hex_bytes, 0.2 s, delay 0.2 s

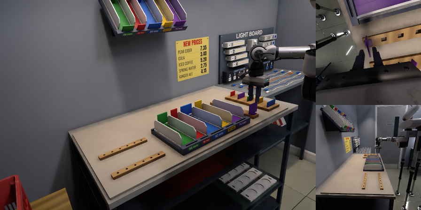R 439 378 962, 0 100 0, -54 0 84, 24. Base. Camera 484, -3 36 93, 100 9 0

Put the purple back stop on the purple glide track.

805809916800800800C7A800800800
